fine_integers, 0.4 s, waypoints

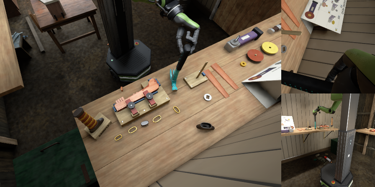R 743 -216 1130, 59 -57 -57, 70 71 0, 12, tips 17 27 124, 17 63 125, 7 45 63, -10 42 56. Base. Camera 944 -646 1623, -33 28 -90, 66 75 -1
74346,-21630,112984,8363,20449,-4353,1166,1719,2734,12436,1713,6286,12548,663,4514,6316,-982,4236,5588,0,0,0

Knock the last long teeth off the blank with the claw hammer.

74154,-21644,114795,8965,20925,-4216,0,1834,5519,11434,2014,3576,11331,664,4522,6316,-977,4155,5635,2,0,1
